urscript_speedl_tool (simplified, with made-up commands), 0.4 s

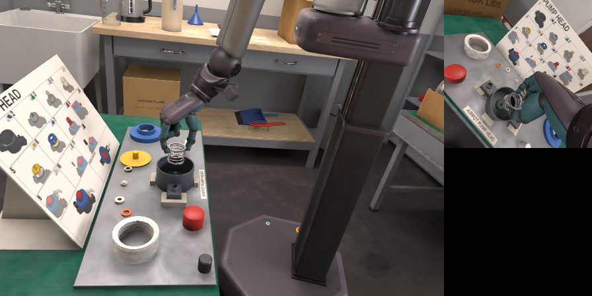R -65 396 684, 0 100 1, -91 0 -42, 25, tips 15 18 124, 15 71 125, 7 44 66, -9 41 59, -21 41 54. Camera 512, 6 49 87, 99 -12 0

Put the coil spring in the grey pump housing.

speedl(in_tool([0.004, -0.001, 0.013, 0.03, -0.01, 0.00]), a=5)
rq_move(231)
set_thumb([0.000, 0.000, 0.000])
set_index([0.000, 0.000, 0.000])
set_middle([0.000, 0.000, 0.000])
set_ring([0.000, 0.000, 0.000])
set_little([0.000, 0.000, 0.000])
